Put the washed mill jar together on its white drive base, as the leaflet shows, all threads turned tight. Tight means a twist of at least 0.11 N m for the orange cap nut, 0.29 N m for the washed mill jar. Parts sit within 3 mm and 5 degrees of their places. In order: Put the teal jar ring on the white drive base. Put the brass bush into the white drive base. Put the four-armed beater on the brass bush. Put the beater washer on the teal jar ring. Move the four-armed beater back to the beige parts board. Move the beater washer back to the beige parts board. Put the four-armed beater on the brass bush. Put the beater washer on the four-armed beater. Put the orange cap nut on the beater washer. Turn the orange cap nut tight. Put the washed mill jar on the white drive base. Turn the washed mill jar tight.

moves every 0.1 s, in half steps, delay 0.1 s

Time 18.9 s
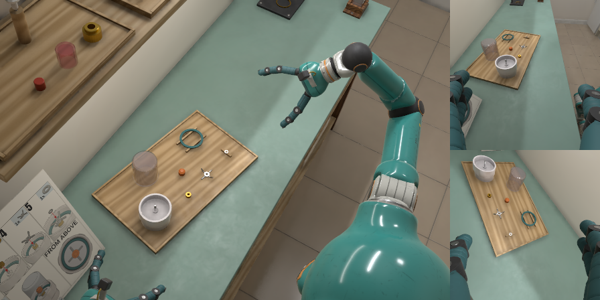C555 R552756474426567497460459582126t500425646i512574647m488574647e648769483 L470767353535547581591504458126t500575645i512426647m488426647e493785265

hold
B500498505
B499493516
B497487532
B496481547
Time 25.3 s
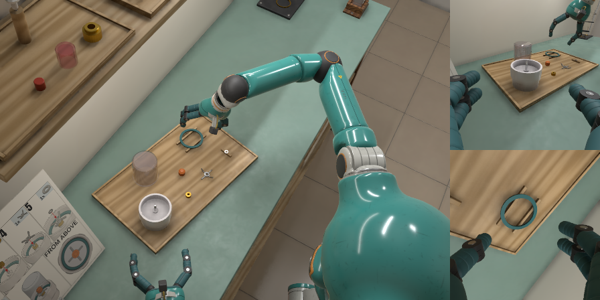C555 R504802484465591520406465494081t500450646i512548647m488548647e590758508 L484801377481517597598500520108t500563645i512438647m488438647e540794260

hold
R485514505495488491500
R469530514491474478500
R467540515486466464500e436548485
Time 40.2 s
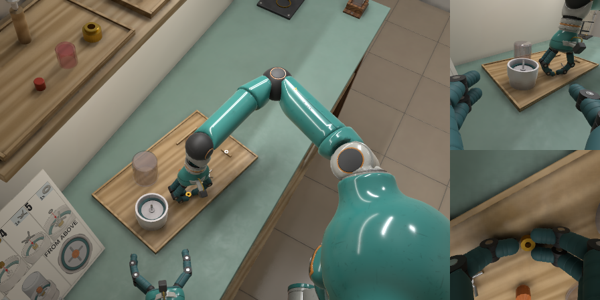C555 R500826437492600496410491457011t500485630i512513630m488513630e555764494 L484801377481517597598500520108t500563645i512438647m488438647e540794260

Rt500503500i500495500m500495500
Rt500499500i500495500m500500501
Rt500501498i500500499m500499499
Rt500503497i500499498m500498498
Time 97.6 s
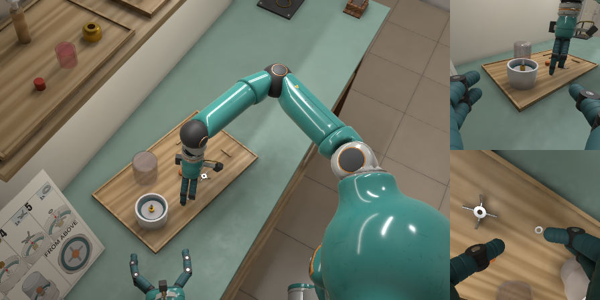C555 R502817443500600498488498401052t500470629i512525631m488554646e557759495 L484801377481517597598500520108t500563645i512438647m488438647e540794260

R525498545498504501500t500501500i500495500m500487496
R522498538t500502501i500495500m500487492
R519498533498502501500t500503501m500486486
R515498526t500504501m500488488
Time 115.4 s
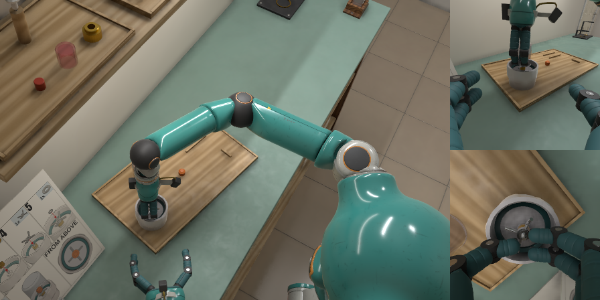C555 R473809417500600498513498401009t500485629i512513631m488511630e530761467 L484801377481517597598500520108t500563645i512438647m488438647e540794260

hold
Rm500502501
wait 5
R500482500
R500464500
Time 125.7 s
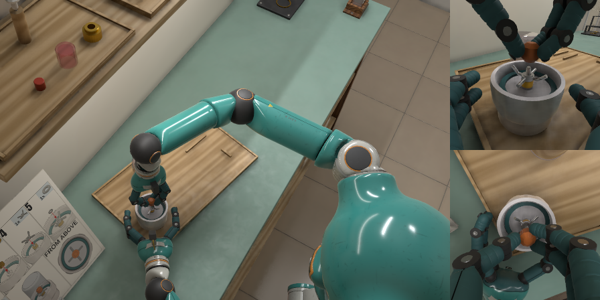C555 R474801417500600500585500553009t500487645i512513646m488513646e530757466 L475816414481517597598500519108t500563645i512438647m488438647e527803295

hold
L500506509t500495500i500504500m500504500
L499508516t500487500i500512500m500512500
L500506513i500512500m500512500
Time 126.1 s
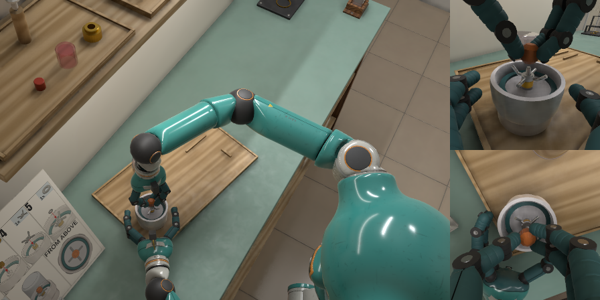C555 R474801417500600499585500553009t500487645i512513646m488513646e530757466 L475816414481517597598500519107t500562645i512439647m488439647e527804296

Lt500491500i500512500m500512500
Lt500507500i500512500m500501500
Lt500498501i500506500m500507500
Lt500484501i500511500m500513500
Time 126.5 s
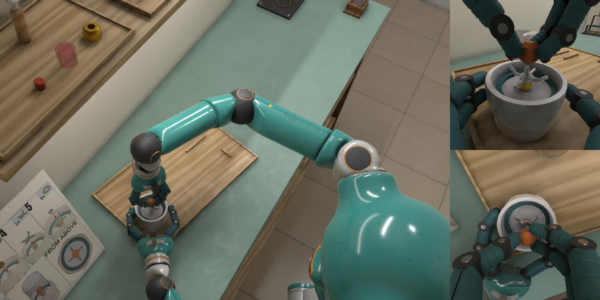C555 R474801417500600499585500553009t500487645i512513646m488513646e530757466 L475817416481517597598500519088t500555645i512451647m488449646e527804298

Lt500470499i500514500m500520499
Lt500473499m500517499
Lt500469497i500521498m500523498
Lt500470497m500524498
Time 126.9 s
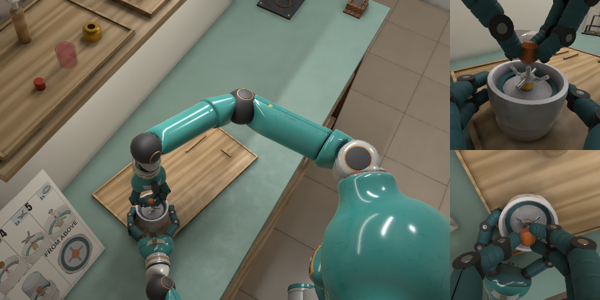C555 R474801417500600499585500553009t500487645i512513646m488513646e530757466 L475817416481517597598500519085t500554646i512452647m488452646e527804298

R501504502 Li500522498
R502508504 Lt500472497
R502510504
R501508502
R500508500
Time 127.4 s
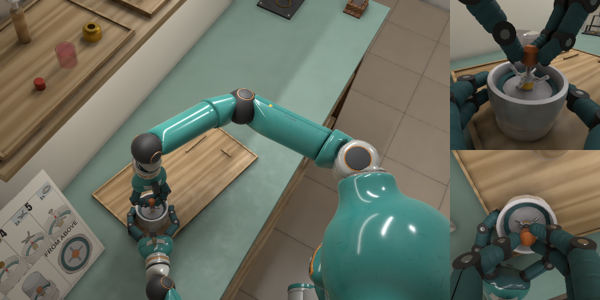C555 R474803418500600499585500553009t500487645i512513646m488513646e530758467 L475817416481517597598500519084t500553646i512452647m488452647e527804298

R499506498
R499506498
R500506500
hold
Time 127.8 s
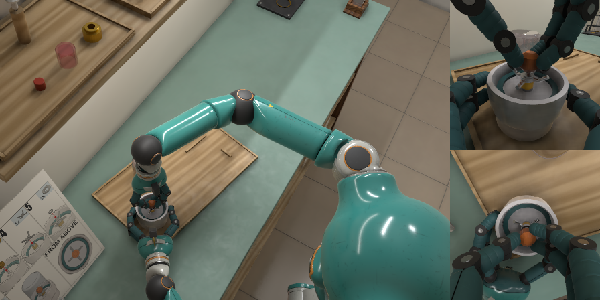C555 R474804418500600499585500553009t500487645i512513646m488513646e530759467 L475817416481517597598500519084t500553645i512452647m488452647e527804298

hold
R499502503501546497500t500516493i500488495m500487495
R499502503503592496500i500487495m500486495
R500502504503612496500t500517492e501498502
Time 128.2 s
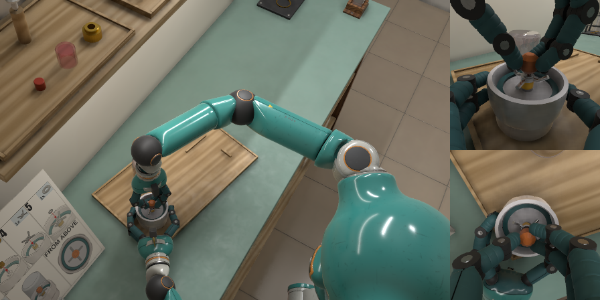C555 R474804418501600499595500532009t500487645i512513646m488513646e530759467 L475817416481517597598500519084t500553645i512452647m488452647e527804298

R500502504501612497500
R500502504501614497500
R502502504501614497500
R502502504501614497500
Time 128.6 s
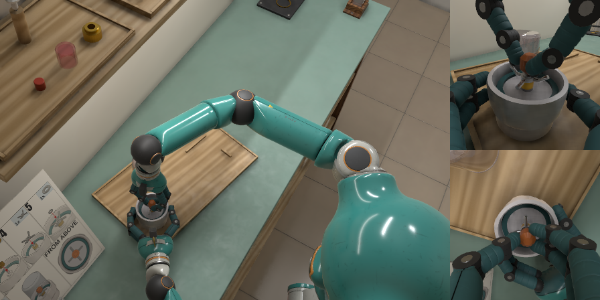C555 R474804418500600499592499462009t500487645i512513646m488513646e530759467 L475817416481517597598500519084t500553645i512452647m488452647e527804298

R502502504501612497500e502496504
R502502504503612496500
R503502501501612497500
R503502501501614497500
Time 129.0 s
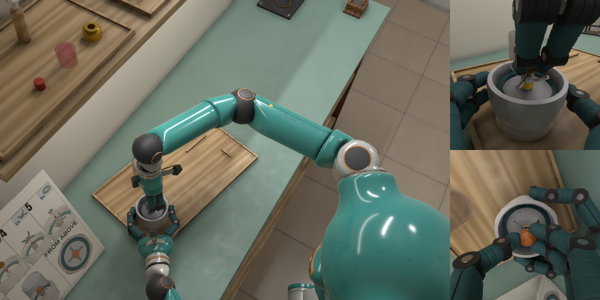C555 R475804419500600499533499406008t500487645i512513646m488513646e531759468 L475817416481517597598500519084t500553645i512452647m488452647e527804298

R503502501500612496500
R502502499500612496500e501496502
R502502499501614497500
R502502499503614496500
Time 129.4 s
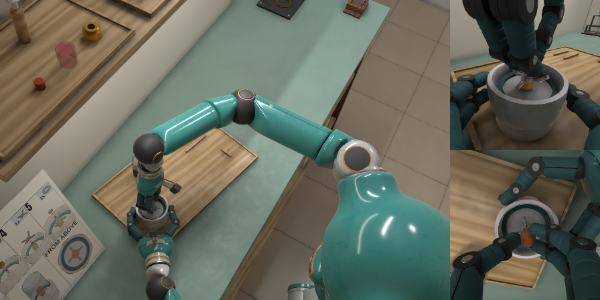C555 R475805419500600499453499412008t500487645i512513646m488513646e531759469 L475817416481517597598500519084t500553645i512452647m488452647e527804298

R502502499502614495500
R502502499501614497500
R501502497501614497500e501496502
R499502498501612497500
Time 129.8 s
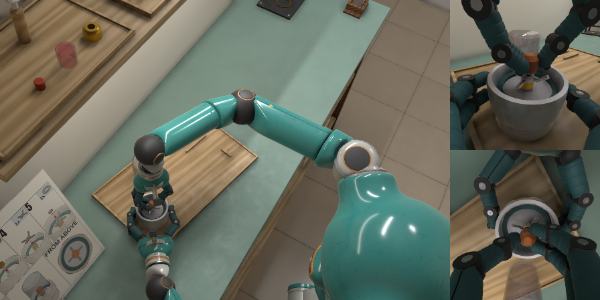C555 R476805418499600499403499476008t500487645i512513646m488513646e531760468 L475817416481517597598500519084t500553645i512452647m488452647e527804298

R499502498500614496500
R499502498500614496500
R499502498503612496500
R497502499503612496500
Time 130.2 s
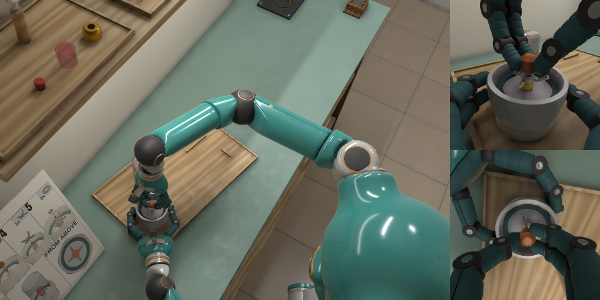C555 R476805418499600499417500556008t500487645i512513646m488513646e531760468 L475817416481517597598500519084t500553645i512452647m488452647e527804298

R497502499501612497500e499498498
R498502501501614497500
R498502501501614497500
R498502501500614496500
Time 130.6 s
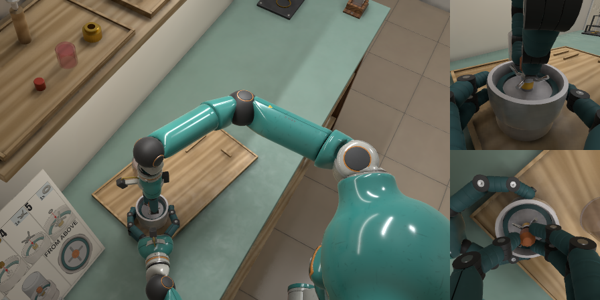C555 R475805417499600500485500599008t500487645i512513646m488513646e530760467 L475817416481517597598500519084t500553645i512452647m488452647e527804298

R498502501500606496500
R498502501501566497500
R500502500500524500500
hold
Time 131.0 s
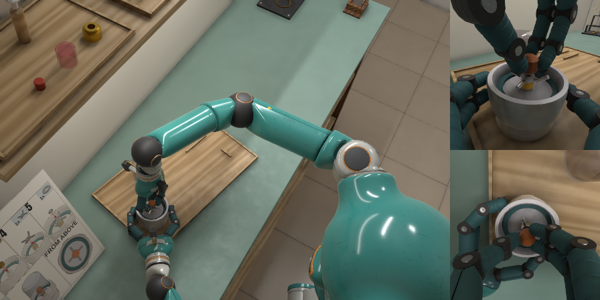C555 R475805418500600500552500585008t500487645i512513646m488513646e530761466 L475817416481517597598500519084t500554645i512452647m488452647e527804298

hold
R501500502500498500500t500513494i500490496m500489495
R501500502500494500500t500504499i500497499m500496499
R501500502500492500500t500499500i500501500m500501500
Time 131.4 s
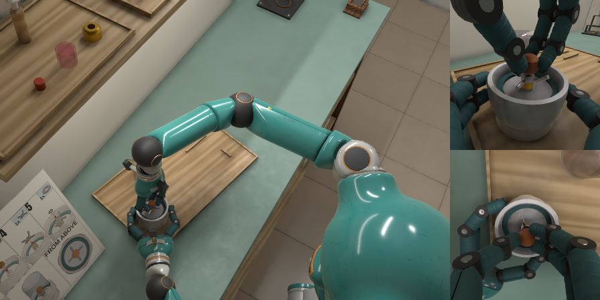C555 R475805418500600500554500584009t500486645i512513646m488512646e530761467 L475817416481517597598500519084t500554645i512452647m488452647e527804298

R500500500500484500500t500499500i500502500m500503500
R500500500499448503500t500498499i500504500m500504500e502490504
R502500499499408503500t500497499i500505500m500505500
R502498499499390503500t500495499i500505500m500506500
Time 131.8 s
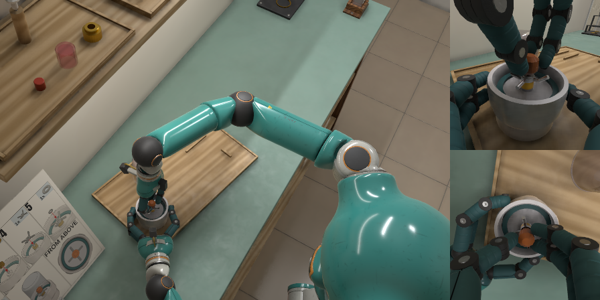C555 R475805418500600500529500596015t500483645i512516646m488515646e530760467 L475817416481517597598500519084t500554645i512452647m488452647e527804298

R502500499499388503500t500496500m500504500
R500500500497388504500i500502501
R501500502499388503500t500499501e502496504
R501500502499386503500
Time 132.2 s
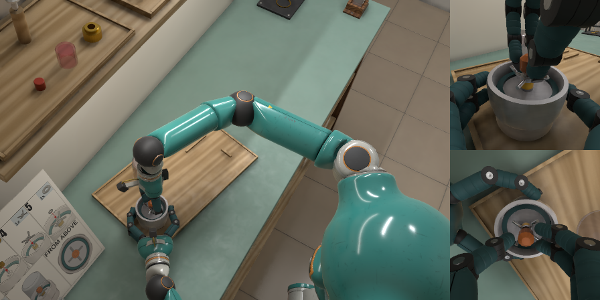C555 R475805418499600500449500586024t500479645i512520646m488520646e530760467 L475817416481517597598500519084t500554645i512452647m488452647e527804298

R502498499499386503500
R500500500499388503500
R501500502499386503500e501494502
R501500502499388503500
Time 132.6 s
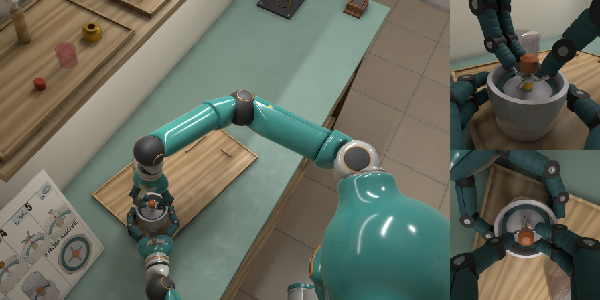C555 R475805418499600500402499519024t500479646i512520647m488520646e530760468 L475817416481517597598500519084t500553645i512452647m488452647e527804298

R498500501497388504500
R498502501499386503500
R499500503499386503500
R500500500499388503500e500494500
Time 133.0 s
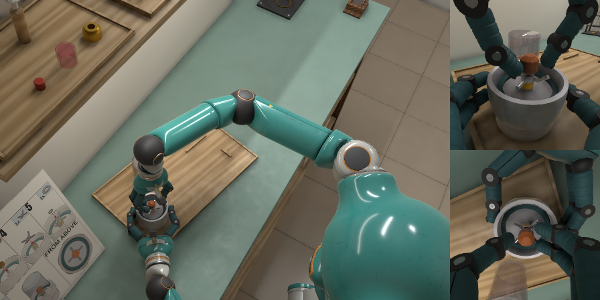C555 R475805418499600499420499440024t500479646i512520647m488520646e531760468 L475817416481517597598500519084t500553645i512452647m488452647e527804298

R498500501499388503500
R498498501499388503500
R498502501499386503500
R498502501499386503500e500496500
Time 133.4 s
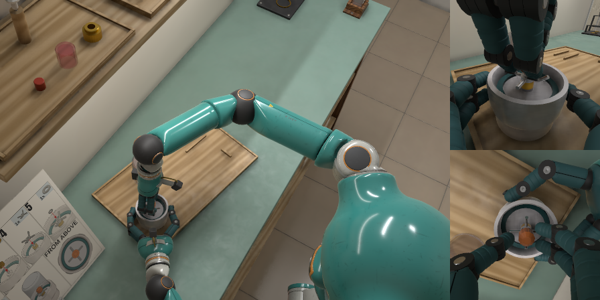C555 R475804418500600499490499401024t500479646i512520647m488520646e531759468 L475817416481517597598500519084t500553645i512452647m488452647e527804298

R499500498499386503500
R499498498499386503500
R499498498497388504500
R497500499497388504500
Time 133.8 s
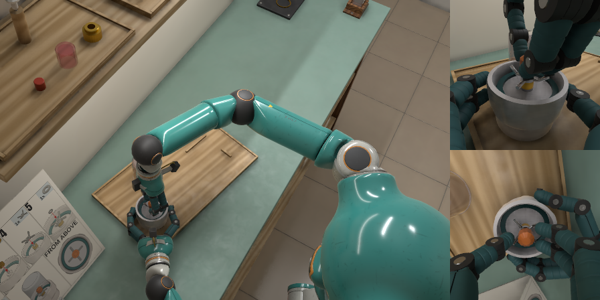C555 R475804418500600499567499426024t500479646i512520647m488520646e530759467 L475817416481517597598500519084t500553645i512452647m488452647e527804298

R500502500499386503500e499494498
R499502498499386503500
R499498498500386504500
R501500497500388504500
